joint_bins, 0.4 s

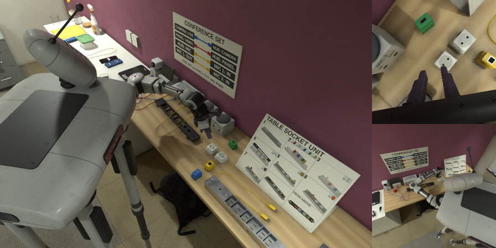R joints 5 94 80 116 -85 -83 -41, 450 -458 103, 6 -33 -94, -99 -17 0, 27. Torso joints 553. Base. Camera -460 -492 1007, 72 12 -68, 16 -99 0

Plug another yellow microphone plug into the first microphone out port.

183 128 134 103 132 132 138 62 130 128 128 128
